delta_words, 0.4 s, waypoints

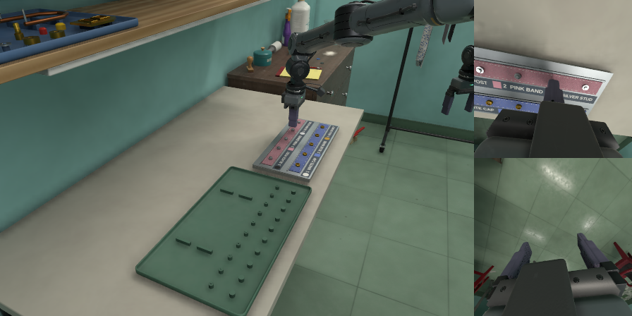R 840 552 1253, 0 100 0, 97 0 23, 94. L 204 576 1190, 0 100 0, 44 0 90, 0. Base. Camera 627, 0 52 85, 100 1 0

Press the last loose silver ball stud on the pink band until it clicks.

R right 0 L right 2 down 12 near 1 cw 1 open 1 B500500500
